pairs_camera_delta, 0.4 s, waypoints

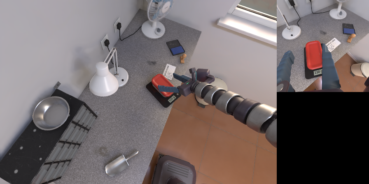R 225 -98 905, -38 -38 84, 83 -54 13, 116. Camera 1874, 5 -38 -92

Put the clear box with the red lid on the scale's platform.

position x=+12 y=+9 z=+1 rotation rx=-0.9 ry=-0.5 rz=+1.7
